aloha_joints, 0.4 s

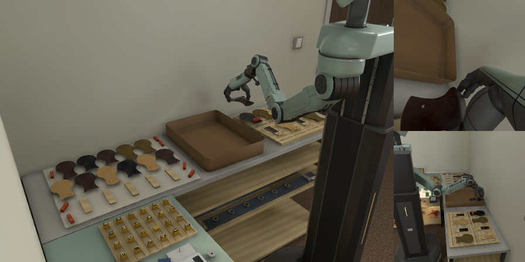R joints 110 47 75 22 -91 -69, -113 -715 161, -32 -22 -92, 73 -68 -9, 85, tips 19 4 149, 31 109 150, 8 107 150, -13 49 78. Torso joints 593. Base. Camera 1089 652 879, -50 -74 -45, -83 56 -2
[1.923, 0.827, 1.312, 0.383, -1.586, -1.203, 0.74, 0.019, 0.004, 0.149, 0.031, 0.109, 0.150, 0.008, 0.107, 0.150, -0.013, 0.049, 0.078, 0.593, 0.000, 0.000, 0.000]

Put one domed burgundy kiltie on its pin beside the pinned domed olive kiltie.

[1.926, 0.828, 1.309, 0.384, -1.585, -1.205, 0.71, 0.020, 0.005, 0.149, 0.031, 0.107, 0.150, 0.008, 0.107, 0.150, -0.013, 0.049, 0.078, 0.593, -0.022, 0.000, 0.003]
